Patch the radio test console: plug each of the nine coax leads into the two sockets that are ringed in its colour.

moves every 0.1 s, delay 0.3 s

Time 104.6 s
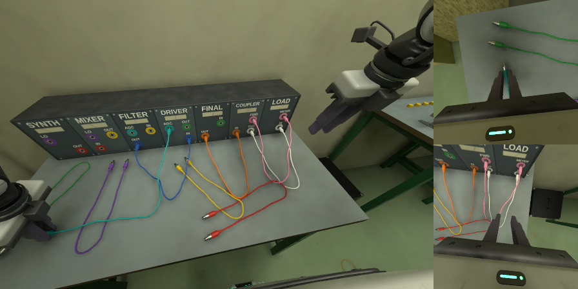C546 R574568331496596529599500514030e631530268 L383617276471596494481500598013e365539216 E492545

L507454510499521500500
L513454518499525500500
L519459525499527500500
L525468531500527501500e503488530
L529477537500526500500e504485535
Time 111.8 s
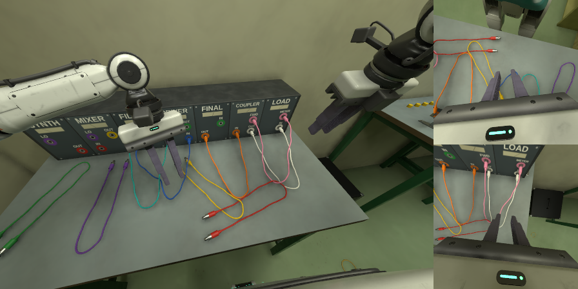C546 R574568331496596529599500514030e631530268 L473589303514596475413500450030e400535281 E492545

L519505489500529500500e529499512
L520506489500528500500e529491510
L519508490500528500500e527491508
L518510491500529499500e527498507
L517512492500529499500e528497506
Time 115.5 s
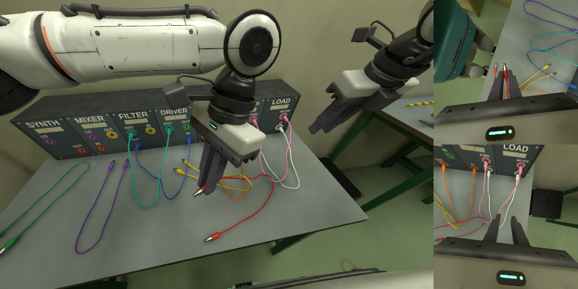C546 R574567331496596529599500514030e631529268 L495572290478596481433500574013e436512289 E492545

L488443495498467498500e478476480
L485444494498467498500e476478479
L481446493497467498500e474480477
L476449492496467498500e470483474
L470453491496467498500
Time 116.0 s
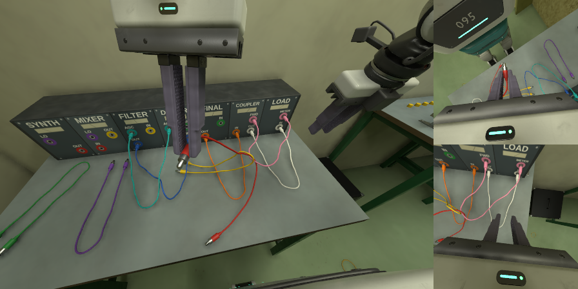C546 R574567331496596529599500514030e631529268 L489540287498596470402503519013e425495279 E492545

L463460489496468498500
L457468488495468498500
L451481486494467498500
L447491486494467499500e451514460
L445498488494468500500e456516458
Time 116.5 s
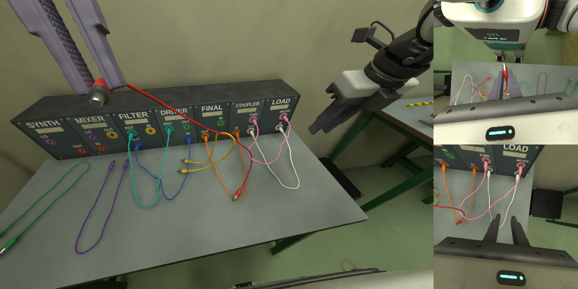C546 R574568331496596529599500515030e631530268 L473514282522593470410507457013e407488264 E492545

L445502491494468501500e464515456
L444506496494468502500e472511451
L443510501495468502500e480507451
L444515507495468503500e484510460
L446520514495468504500e487515474
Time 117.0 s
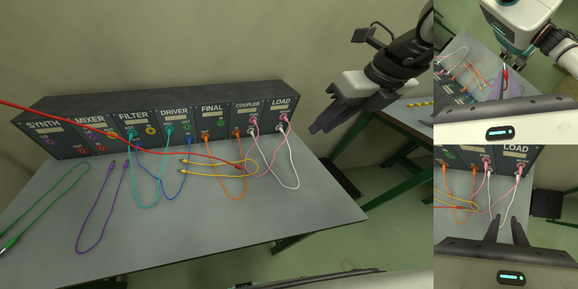C546 R574568331496596529599500515030e631530268 L443511276541589481454501411013e383495242 E492545

L451525523496468505500e487522489
L455530529496467505500e488523497
L459534533497467506500
L462537534498467506500
L464539533498467506500e493520499
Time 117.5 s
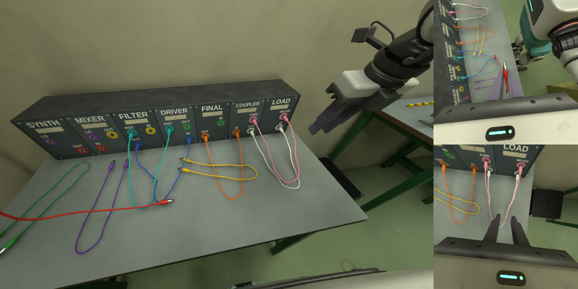C546 R574568331496596529599500514030e631530268 L414522283543590499515491402013e373503224 E492545

L466542531499467506500e493520498
L468546529500467506500
L470548526500467506500
L473550523500467505500
L475552520501467505500
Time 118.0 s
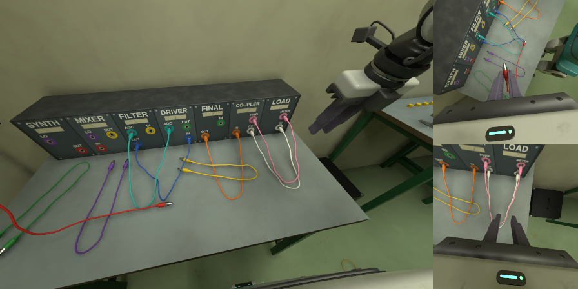C546 R574567331496596529599500514030e631530268 L393544300528594518572491431013e369514222 E492545

L477553517501467504500
L479553517501468503500
L481554519501470502500e499511508
L482552522501474501500e500508515
L484550527501484500500
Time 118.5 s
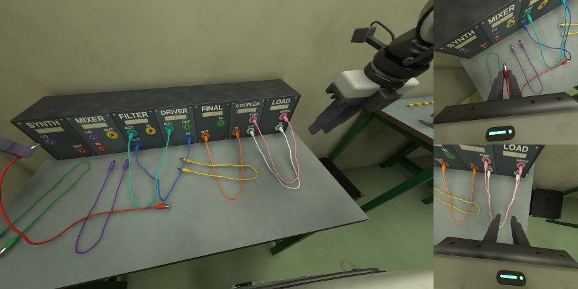C546 R574568331496596529599500514030e631530268 L379573311505596528599499487013e366525220 E492545

L486546531
L488539532
L491531532e507506532
L495521526e507506528
L497513519
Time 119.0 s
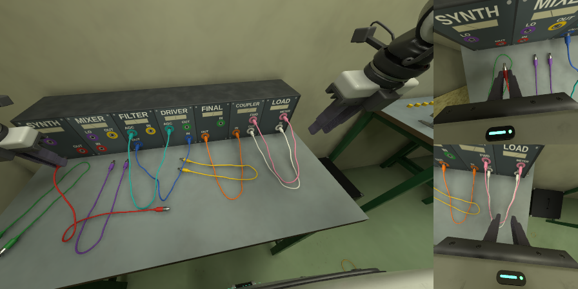C546 R574568331496596529599500514030e631530268 L369601325495596528598500519013e367527230 E492545

L499504511
hold
hold
L500500500
L500500501
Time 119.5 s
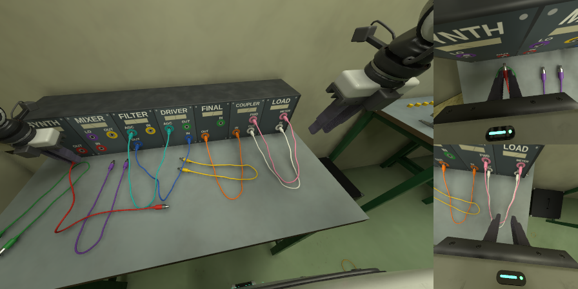C546 R574567331496596529599500514030e631529268 L367609335495596529598500519013e370529242 E492545

L499500508
L498500515
L497500517
L497500516
L497499517500500501500
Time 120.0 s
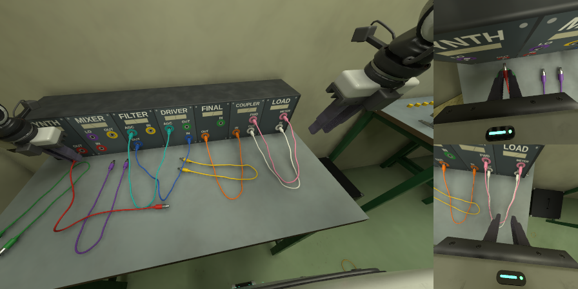C546 R574567332496596529599500514030e631530268 L366609338495596529598500518013e371529244 E492545

L496499519
L497500518
L497500513
L498499506
L500499499
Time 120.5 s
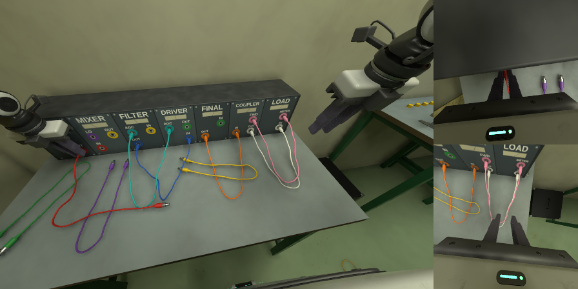C545 R574567332496596529599500514030e631530269 L365609344495597525598500518013e374529254 E492545

L500499497
hold
hold
L500499500
hold
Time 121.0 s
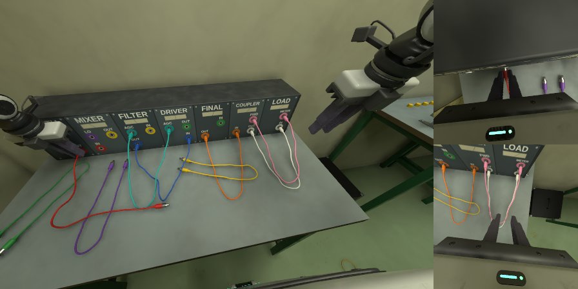C546 R574567331496596529599500514030e631529268 L365609343494596529598501519013e373529250 E492545

L500499499
hold
L500499499500500500517
hold
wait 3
L503492493500501500500
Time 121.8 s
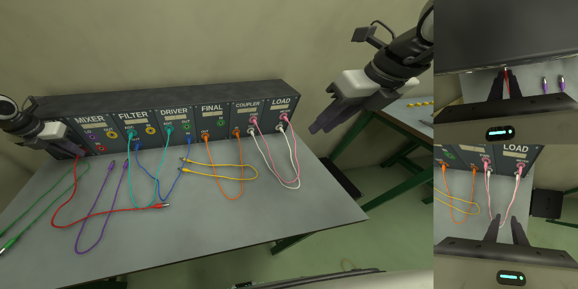C546 R574567331496596529599500514030e631529268 L365609343494596529598500518023e373529250 E492545

L505482483500503500500
L511473474500509500500
L518469469500516499500
L526469467500520499500
L532472467499521500500
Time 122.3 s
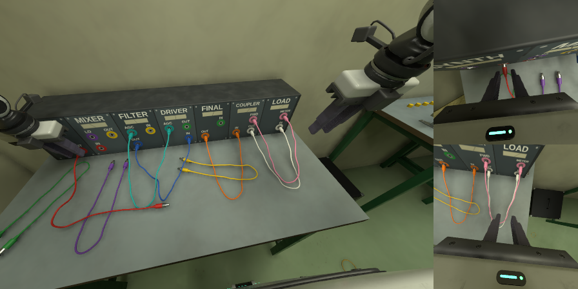C546 R574567331496596529599500514030e631529268 L367605339495596529599501516030e371528246 E492545

R501500500 L538477469499521500500
L542482471499522499500
R500500500 L545486473499522499500
L548490475499521500500e500497494
L550494477499521500500
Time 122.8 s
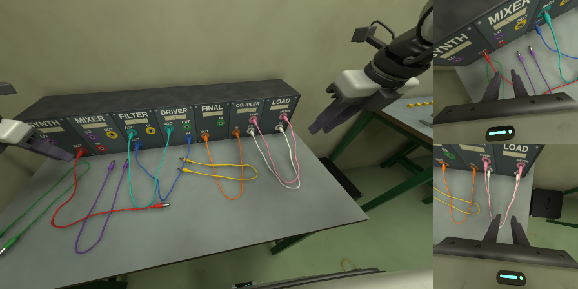C546 R574567331496596529599500515030e631530268 L382589322505595530598501481030e366529228 E492545

L551496479499522499500
L551498480499522499500
L552501481499521499500
L552503482500521499500
L551506482500521499500e505490518
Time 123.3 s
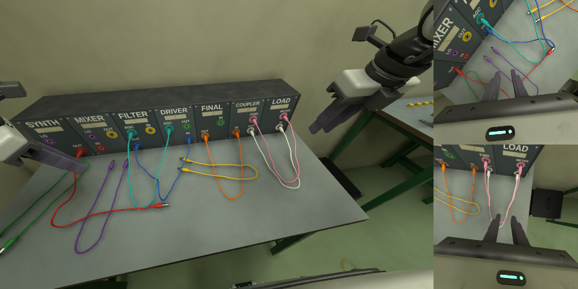C546 R574567331496596529599500514030e631529268 L408584309516596525582501443030e366528224 E492545

L550511484499521499500e507488524
L549516485499521499500e509489528
L545524488500521499500e510495530
L539531492500520499500
L527534496500518500500
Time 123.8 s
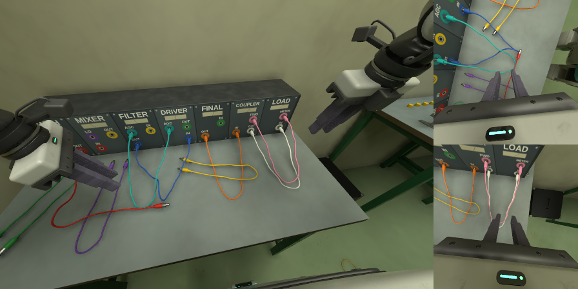C546 R574567332496596529599500514030e631530268 L436587299524596516553500415030e368524234 E492545

L515533501500515500500
L507527503501510499500
L502519503501506499500
L499510502500503500500
L500504501500501500500
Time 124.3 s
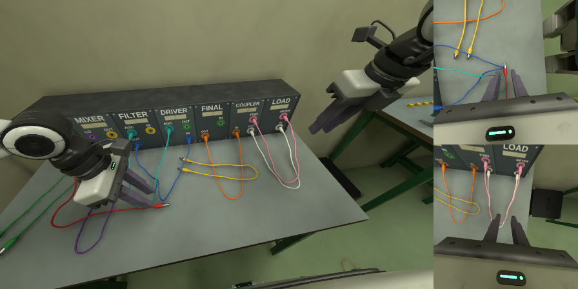C546 R574567331496596529599500514030e631529268 L454603295528596505520500402030e374524251 E492545

hold
hold
L499505497500504500500
L498510495500507500500
L499514497500505500500
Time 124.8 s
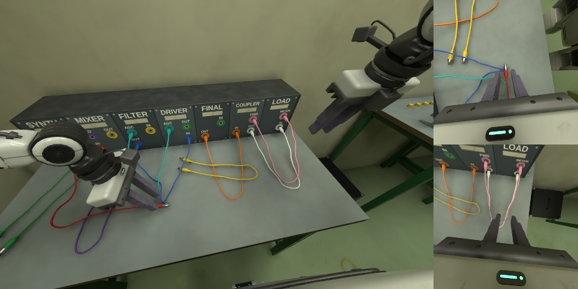C546 R574567331496596529599500514030e631529268 L455609296529596504514500401030e375527253 E492545

L500515499
L500514500e502502504
L500512500
L500507499
hold
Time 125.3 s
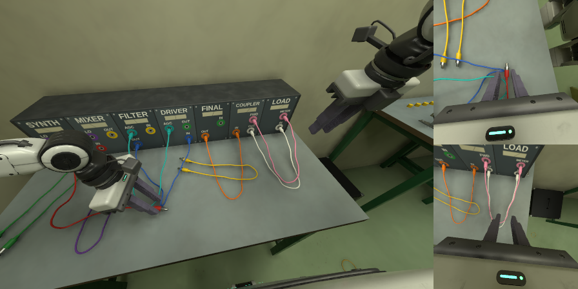C546 R574567331496596529599500514030e631530268 L455614295529596502507500400030e375529253 E492545

L500502499
hold
hold
L500502499499500500470
hold
